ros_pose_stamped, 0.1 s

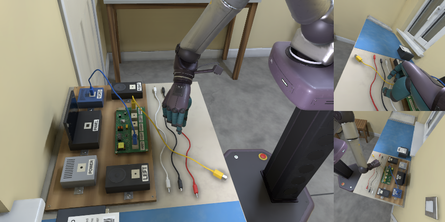R 458 134 77, -5 21 -98, 39 91 17, 15, tips 15 26 124, 15 68 125, 6 43 74, -10 40 66, -21 39 60. Base. Camera 545 690 656, -5 -74 -68, -100 4 3
pose: {position: {x: 0.4580, y: 0.1337, z: 0.0773}, orientation: {x: -0.193, y: -0.975, z: -0.098, w: 0.046}}
gripper: {position: 0.0145}
thumb: {thumb_x: 0.0149, thumb_y: 0.0258, thumb_z: 0.1241}
index: {index_x: 0.0151, index_y: 0.0676, index_z: 0.1254}
middle: {middle_x: 0.0065, middle_y: 0.0431, middle_z: 0.0740}
ring: {ring_x: -0.0099, ring_y: 0.0401, ring_z: 0.0661}
little: {little_x: -0.0212, little_y: 0.0387, little_z: 0.0599}
base: {forward: 0.0000, left: 0.0000, turn_left: 0.000}

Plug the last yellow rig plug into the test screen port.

pose: {position: {x: 0.4164, y: 0.1879, z: 0.0632}, orientation: {x: -0.259, y: -0.936, z: -0.116, w: 0.207}}
gripper: {position: 0.0146}
thumb: {thumb_x: 0.0148, thumb_y: 0.0259, thumb_z: 0.1241}
index: {index_x: 0.0146, index_y: 0.0676, index_z: 0.1249}
middle: {middle_x: 0.0064, middle_y: 0.0432, middle_z: 0.0742}
ring: {ring_x: -0.0100, ring_y: 0.0402, ring_z: 0.0658}
little: {little_x: -0.0209, little_y: 0.0386, little_z: 0.0600}
base: {forward: -0.0001, left: 0.0001, turn_left: 0.000}
